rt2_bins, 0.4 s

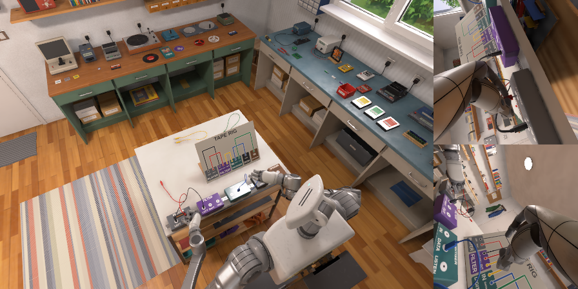R 482 -82 183, 73 33 -60, 18 76 63, 15, tips 16 29 123, 18 72 123, 7 47 80, -11 44 71. L 496 354 60, 78 45 -44, -50 86 0, 0, tips 18 -41 123, 19 -61 124, 7 -49 67, -11 -47 59. Base. Camera -57 403 1408, 55 -26 -79, -45 -89 -2

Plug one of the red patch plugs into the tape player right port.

0 128 128 128 128 128 128 219 128 128 128 128 128 128 128 128 128 128 128 128 128 128 123 128 128 128 255 129 121 124 130 134 124 128 128 129 128 128 129 128 128 128
